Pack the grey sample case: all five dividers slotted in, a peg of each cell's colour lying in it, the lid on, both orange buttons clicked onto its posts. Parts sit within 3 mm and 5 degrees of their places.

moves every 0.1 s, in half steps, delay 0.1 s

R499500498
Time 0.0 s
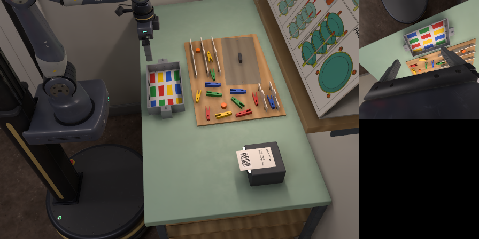C550 R456705499499600499498501600110e376627482

R503496503500496500500
R506492511500490500500
R516490526500478500500
R528490541500462500460
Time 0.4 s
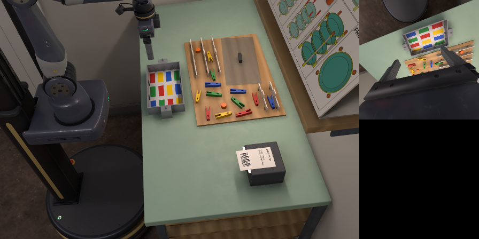C550 R457704501499600499493501600110e376627483

R539492554500452500460
R541496559502448499460
R542498561502446499460
R542498561502444499460
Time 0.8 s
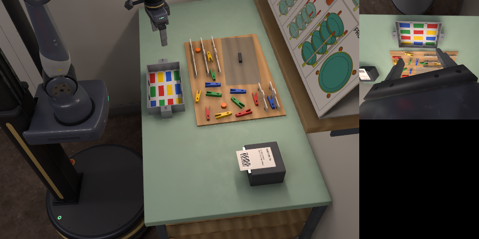C550 R466703513500600499457501590081e386628486

R542498561500444500460
R542500561499446498460
R539500560501446497463
R541500559502444499500
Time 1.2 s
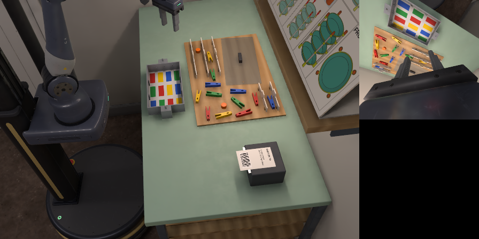C550 R475703527500600499424501565045e397630492

R542504561502444499500
R542514561502446499500
R539532560502446499500
R537556555500450500500
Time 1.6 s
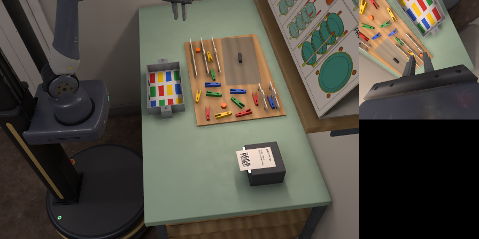C550 R485705541500600500404500527022e409636500

R532574546499458498500
R526588535501468497500
R515594524502478499500
R510598516502484499500
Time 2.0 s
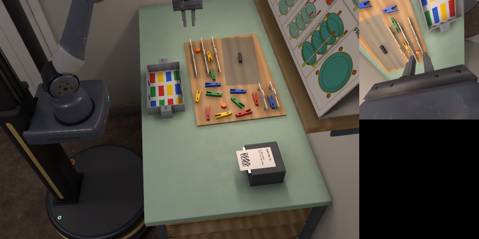C550 R491722550500600499400500498022e419643508

R507594508502490499500
R503590503500494500500
R500572500
R498548501
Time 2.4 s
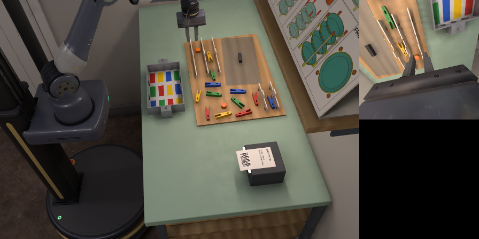C550 R493743552499600499400499491022e425649512

R499524498
hold
hold
hold
